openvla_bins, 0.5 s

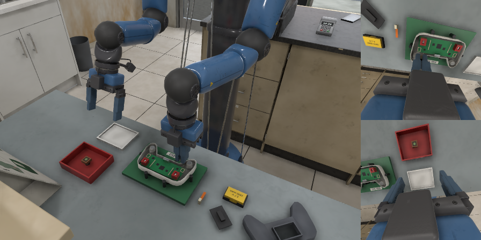R -232 -28 794, -17 91 37, -87 -32 38, 94. L 4 97 701, 1 77 64, -87 -31 38, 6. Base. Camera 1472, 0 -77 -64

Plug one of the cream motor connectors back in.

128 128 128 128 128 128 255 58 113 158 128 127 126 0 128 128 128
